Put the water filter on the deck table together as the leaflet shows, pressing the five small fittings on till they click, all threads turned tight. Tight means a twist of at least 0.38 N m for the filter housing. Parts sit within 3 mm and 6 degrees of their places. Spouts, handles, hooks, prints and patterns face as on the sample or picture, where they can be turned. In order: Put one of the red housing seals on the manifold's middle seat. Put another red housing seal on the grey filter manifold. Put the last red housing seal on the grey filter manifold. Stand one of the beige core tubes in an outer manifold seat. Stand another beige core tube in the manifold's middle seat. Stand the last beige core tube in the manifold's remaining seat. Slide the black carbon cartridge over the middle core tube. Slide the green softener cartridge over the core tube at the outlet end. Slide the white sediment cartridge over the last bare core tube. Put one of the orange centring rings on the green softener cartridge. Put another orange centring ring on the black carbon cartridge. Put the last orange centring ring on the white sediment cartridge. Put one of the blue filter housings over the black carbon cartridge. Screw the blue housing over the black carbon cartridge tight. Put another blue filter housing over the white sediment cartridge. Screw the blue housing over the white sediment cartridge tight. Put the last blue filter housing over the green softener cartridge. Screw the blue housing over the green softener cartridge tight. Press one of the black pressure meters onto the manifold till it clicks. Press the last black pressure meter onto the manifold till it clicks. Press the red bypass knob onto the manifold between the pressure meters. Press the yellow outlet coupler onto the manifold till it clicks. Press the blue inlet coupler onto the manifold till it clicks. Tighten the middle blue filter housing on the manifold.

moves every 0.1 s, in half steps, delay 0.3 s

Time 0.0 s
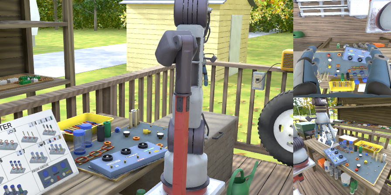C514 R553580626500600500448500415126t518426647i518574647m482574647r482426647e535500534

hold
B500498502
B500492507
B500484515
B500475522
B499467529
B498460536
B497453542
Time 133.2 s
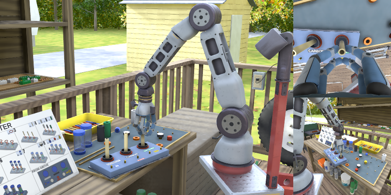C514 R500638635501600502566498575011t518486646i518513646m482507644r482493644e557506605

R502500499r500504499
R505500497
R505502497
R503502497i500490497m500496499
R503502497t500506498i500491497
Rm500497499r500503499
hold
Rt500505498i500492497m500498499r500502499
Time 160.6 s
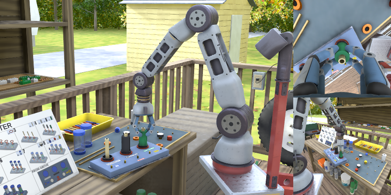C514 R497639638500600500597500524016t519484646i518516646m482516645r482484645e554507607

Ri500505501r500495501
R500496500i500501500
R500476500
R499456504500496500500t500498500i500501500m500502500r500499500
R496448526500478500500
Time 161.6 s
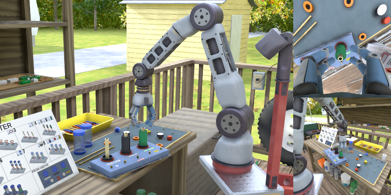C514 R496629645500600500590500544040t518472647i518528647m482528646r482472646e559506606

R490506583502426501500
R488506582502428501500
R490506583500428500500
R490506581500428500500
R490506581502428501500
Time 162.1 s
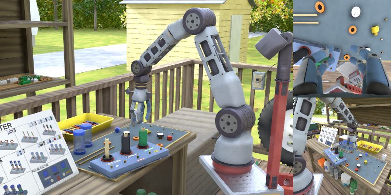C514 R493630667500600500544500590041t518472647i518528647m482528646r482472646e553510617

R488506580502426501500
R488506582502426501500
R490506583502428501500
R490506583502428501500
R490506581501428498500
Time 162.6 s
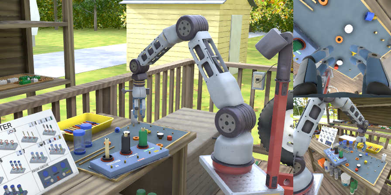C514 R490631689500600499479500598041t518472647i518528647m482528646r482472646e548518630

R490506581501428498500
R488506580502426501500
R490506583502426501500
R488506582500428500500
R490506583500428500500
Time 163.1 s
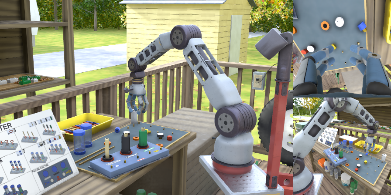C514 R488633708501600500428501569041t518472647i518528647m482528646r482472646e543528644

R490506581502428501500
R490506581502428501500
R488506580500428500500
R489506572500434500500
R492506560502446501500
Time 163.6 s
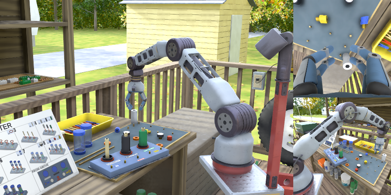C514 R485634732500600500400500503041t518472647i518528647m482528646r482472646e539543657

R495502543502462501500
R496502526500476500500
R496500513500488500500
R498502506
R499500502502498501500
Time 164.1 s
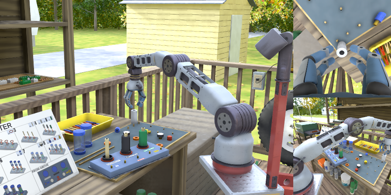C514 R483636748500600500410500456041t518472647i518528647m482528646r482472646e535564669

hold
hold
hold
hold
R499514504
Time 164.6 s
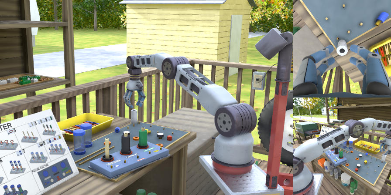C514 R482636749500600500412500452041t518472647i518528647m482528646r482472646e535567670

R498528506
R497540503
R498540501t500502500i500498500m500499500r500501500
R499536502t500505500i500494500m500495500r500505500
R500524500t500509500i500491500m500492500r500508500
R500512500t500510500i500489500m500489500r500511500
R500504500t500505500i500495500m500490500r500510500
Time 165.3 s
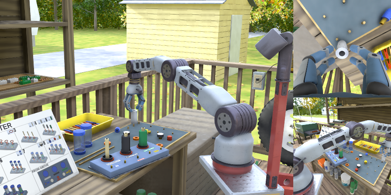C514 R482642750500600500412500452041t518472647i518528647m482528646r482472646e534570671

Rt500505500i500494500m500495500r500505500
Rt500501500i500498500m500499500r500501500
Rt500506498i500492497m500494497r500506497
Rt500510496i500486494m500487495r500513495
hold
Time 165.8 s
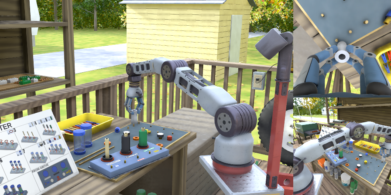C514 R482647750500600500412500452019t518482647i518517647m482517647r482483647e534571672

Rt500510496i500486494m500487495r500513495
hold
hold
R499482491i500487495
R496464478
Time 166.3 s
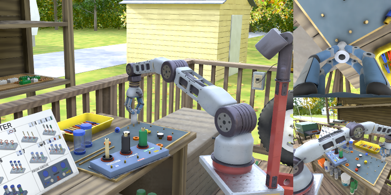C514 R482646750500600500412500452012t519485646i518514645m482514645r482486645e534571672

R490458449
R485468418
R482472394t500510496i500486495m500487495r500513495
R479474383t500511495i500484493m500485493r500515493
R479476377t500513494i500481492m500483492r500517492
